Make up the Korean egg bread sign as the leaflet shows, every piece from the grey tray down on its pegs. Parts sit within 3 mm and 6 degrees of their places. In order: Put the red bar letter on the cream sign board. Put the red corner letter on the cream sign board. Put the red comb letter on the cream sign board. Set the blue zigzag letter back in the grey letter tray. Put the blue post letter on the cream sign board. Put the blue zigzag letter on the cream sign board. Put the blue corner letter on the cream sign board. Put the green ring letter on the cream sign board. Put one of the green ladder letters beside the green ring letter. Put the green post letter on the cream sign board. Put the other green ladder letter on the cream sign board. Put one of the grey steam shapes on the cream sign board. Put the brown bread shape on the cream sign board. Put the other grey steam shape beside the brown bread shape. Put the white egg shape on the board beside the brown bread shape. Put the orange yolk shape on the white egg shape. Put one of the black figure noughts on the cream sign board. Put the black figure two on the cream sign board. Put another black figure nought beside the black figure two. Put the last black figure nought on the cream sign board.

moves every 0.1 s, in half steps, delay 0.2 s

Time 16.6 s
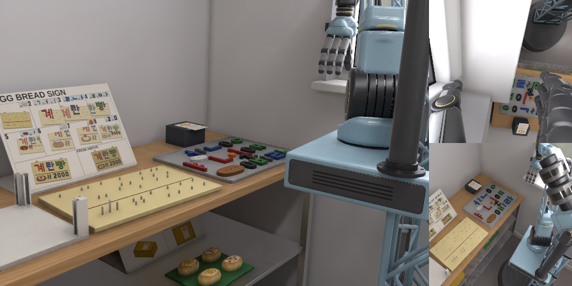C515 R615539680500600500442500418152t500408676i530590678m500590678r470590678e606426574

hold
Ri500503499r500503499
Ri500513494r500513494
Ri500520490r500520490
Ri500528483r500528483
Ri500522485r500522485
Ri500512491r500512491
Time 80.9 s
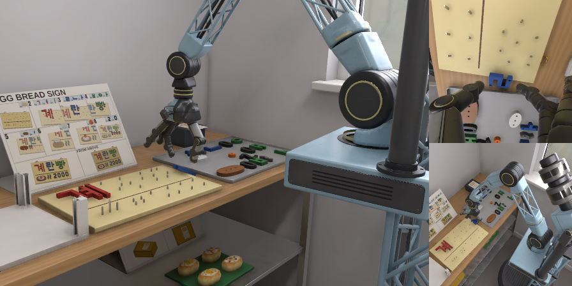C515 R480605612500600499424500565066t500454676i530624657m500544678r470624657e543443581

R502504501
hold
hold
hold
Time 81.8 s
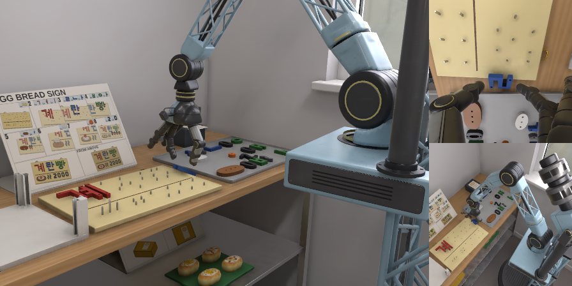C515 R481607612496600496427500569066t500454676i530624657m500544678r470624657e545444585

R504510505476500520500e556520573
R505512506476500520500e556524573
R505512503480502518500
R503520502486502513500
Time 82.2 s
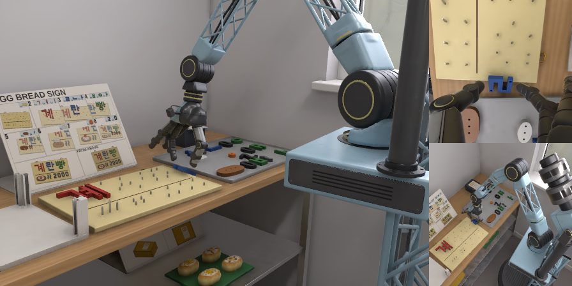C515 R481608613484597482428501569066t500454676i530624657m500544678r470624657e554448597

R502528501492500509500
R500530500
R500522500
hold
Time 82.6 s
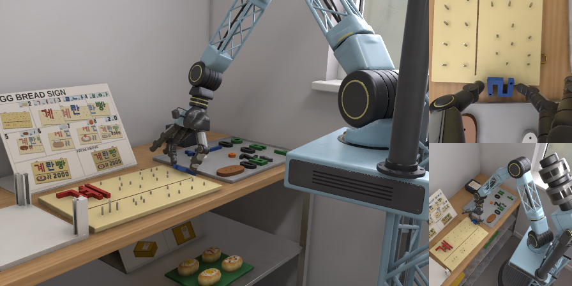C515 R481613613478595476428501569066t500454676i530624657m500544678r470624657e559453606

R501504498
hold
hold
hold
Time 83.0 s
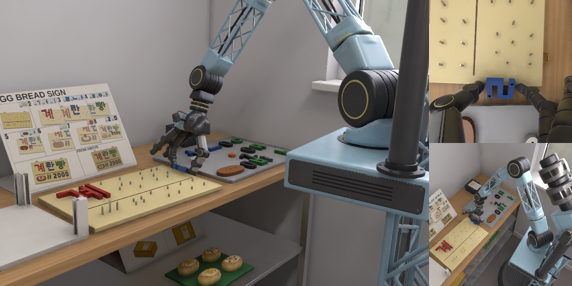C515 R481614613477594476428500569067t500454676i530624657m500544678r470624657e559453607

Rt500503500m500497500
Rt500505500m500495500
hold
Rt500505500m500495500
Rt500505500m500495500
Rm500495500
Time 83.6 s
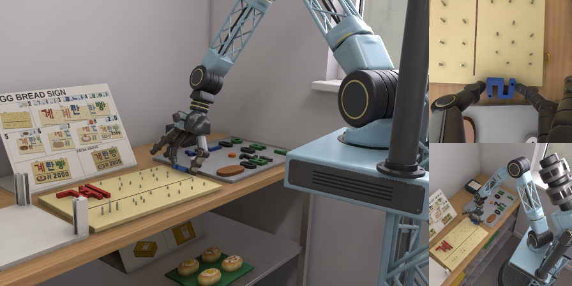C515 R481614613477594476428500569058t500459676i530624657m500540678r470624657e559453607

Rt500501500m500499500
Rt500503499i500498502m500495499r500498502
Ri500493506r500493506
Rm500494499
Ri500492506r500492506
Rt500503500i500493506r500493505
